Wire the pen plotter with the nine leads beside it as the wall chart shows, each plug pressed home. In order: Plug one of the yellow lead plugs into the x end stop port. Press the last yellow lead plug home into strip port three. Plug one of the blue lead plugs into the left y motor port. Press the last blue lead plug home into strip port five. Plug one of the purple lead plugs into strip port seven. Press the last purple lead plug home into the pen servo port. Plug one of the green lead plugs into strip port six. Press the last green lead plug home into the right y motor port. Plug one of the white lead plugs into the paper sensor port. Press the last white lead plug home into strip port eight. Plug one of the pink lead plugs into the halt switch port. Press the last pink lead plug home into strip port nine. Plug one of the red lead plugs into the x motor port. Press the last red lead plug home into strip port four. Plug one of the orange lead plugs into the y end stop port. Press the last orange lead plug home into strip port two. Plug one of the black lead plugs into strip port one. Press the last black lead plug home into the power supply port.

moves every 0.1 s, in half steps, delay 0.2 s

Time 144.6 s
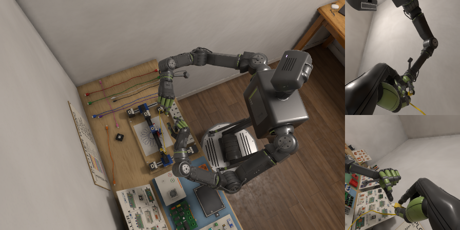C568 R503760360483566427519429432001t516534625i516556627m507544566r490542558l479541553e551784455 L511762349441513580431544442014t515474625i515433625m506456575r490460566l479461560e583802285

L490500518498504504500
L488500519498504504500
L488498519499504505500
L490498518
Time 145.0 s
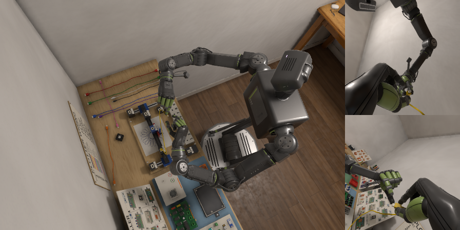C568 R503760360483566427519429432001t516534625i516556627m507544566r490542558l479541553e551784455 L509763351442513581429542443014t515474625i515433625m506456575r490460566l479461560e581801288

L492500514498502504500
L493498511498502504500
L496498509499502503500
hold
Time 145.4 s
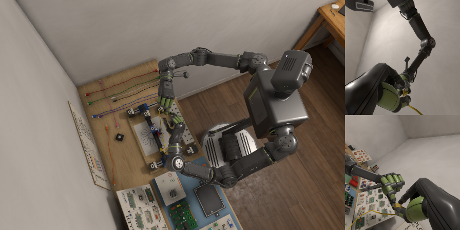C568 R503760360483566427519429432001t516534625i516556627m507544566r490542558l479541553e551784455 L506763355444512582427539444014t515474625i515433625m506456575r490460566l479461560e578799291

L501498502
hold
hold
L503496498499500503500
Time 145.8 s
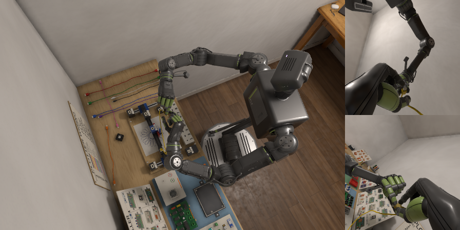C568 R503760360483566427519429432001t516534625i516556627m507544566r490542558l479541553e551784455 L505763356445512583426538445014t515474625i515433625m506456575r490460566l479461560e576798293

Lt501493500i500503501
L503496498498500501500
Lt500494500i500504500
Lt500495500i501507500
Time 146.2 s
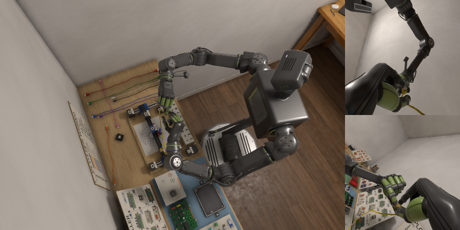C568 R503760360483566427519429432001t516534625i516556627m507544566r490542558l479541553e551784455 L505763356445511583425537445011t515471625i515433626m506457575r490460566l479461560e576797293

L503498501t500495500i501507500
Li500506500
Lt500495500i500507500
Lt500499499i500503499
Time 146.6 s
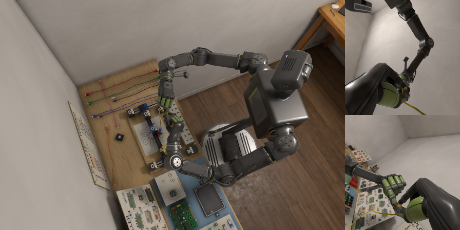C568 R503760360483566427519429432001t516534625i516556627m507544566r490542558l479541553e551784455 L505763356445512582425537445001t515464625i516440626m506457575r490460566l479461560e576797293

Lt500494498i501507497m500500499r500500499l500500499
Lt501490496i502511495m500500497r500500497l500500497
Lt501488496i502512496l501500497
Lm500500497r500500497
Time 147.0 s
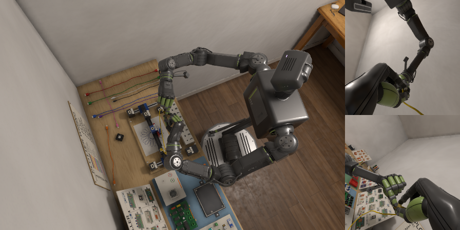C568 R503760360483566427519429432001t516534625i516556627m507544566r490542558l479541553e551784455 L505763356445512582425537445000t515464624i516442626m506456574r490460565l479461559e576797293

Lm500500497r500500497l501499498
Lm500500497l501500498
Lm500500497r500500497l500500498
Rt501507498i501493498 Li502511496m500500497r500500497l500500498
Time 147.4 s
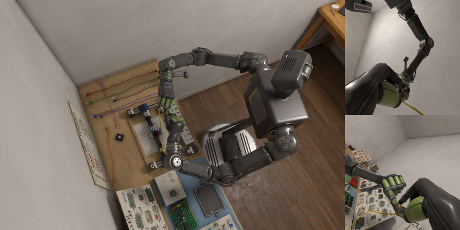C568 R503760360483566427519429432001t516534625i516556627m507544566r490542558l479541553e551784455 L505763356445512582425537445000t515463624i516443626m506456570r490460562l479460556e576797293

Rt500502499i500498499
Rt500499500i500501500 Lm500500497r500499497l500499498
Rt500497500i500503500
Rt500495500i499505500 Lm500500497l500499498
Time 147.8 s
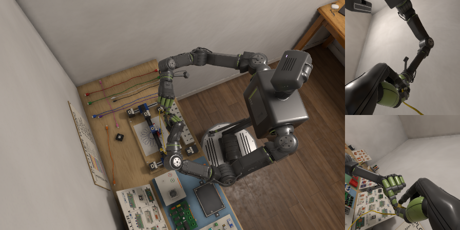C568 R503760360483566427519429432002t516533625i516557627m507544566r490542558l479541553e551784455 L505763356445512582425537445000t515463624i516443626m506456567r490460559l479460554e576797293

Rt500494500i499508499m500500502r500500502l500499502
Rt500499499i500505499m500501504 Lm500499498r499499499l500499499
Rt500503499i500502499m500500504r500497504l500499505
Rm499501504r500498504l500499504
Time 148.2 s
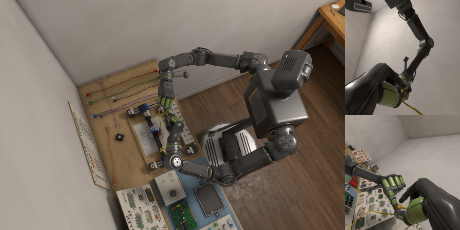C568 R503760360483566427519429432010t515528625i515562626m507544567r490542559l479540554e551784455 L505763356445512582425537445000t515463624i516443626m506456564r490459557l478459552e576797293

R496496500501494495500i500499500m499500502l500499504 Lm500500499r500498499
R489492502503488489500i500499500m500500502r500500502l500500502
R487490501504484486500m500500502r500500502
R487490501504486486500
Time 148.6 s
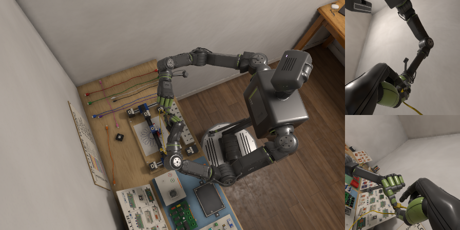C568 R503760360486567427519429432007t516531624i516563626m506545571r490540563l478539558e550783455 L505763356445512582425537445000t515463624i516443626m506455563r490458556l478458551e576797293

R494492501502492492500m500500502r500500502l501500501
hold
hold
R504498500500500500500m500499501
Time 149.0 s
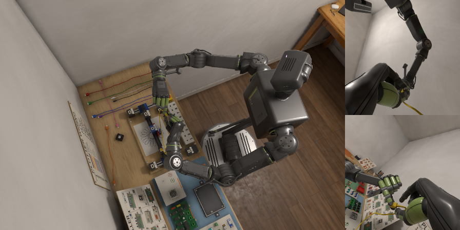C568 R500759360498569427519429432007t516531624i516562626m506544573r490540566l479539559e548779448 L504763356445512582425537445000t515463624i516443626m506455563r490457556l478458551e576797293

hold
R502502499
R503502501t499505500i500495500
R503502501
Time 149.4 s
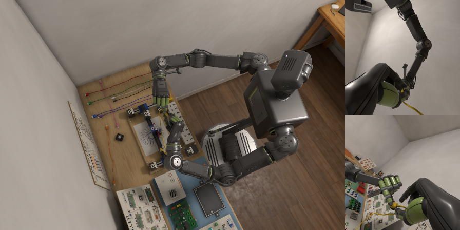C568 R501759360498569427519429432007t516531624i516562626m506544574r490540566l479539560e548779448 L505763356445512582425537445000t515463624i516443626m506455563r490457556l478458551e576797293

Ri501494500
Rt500505500i501494500
Rt500504500i501494500
Rt500504500
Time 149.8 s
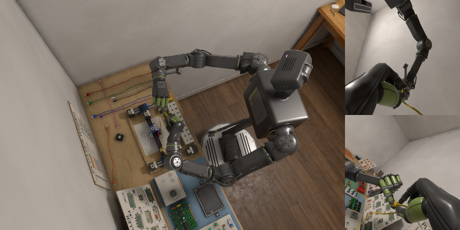C568 R500760360498569427519429432000t515536624i516557626m506543574r490540566l479539560e548779448 L505763356445512582425537445000t515463624i516443626m506455563r490457556l478458551e576797293

Rt500505500i500500499
R504498500t500506500
Rt500507499
Rt500506500
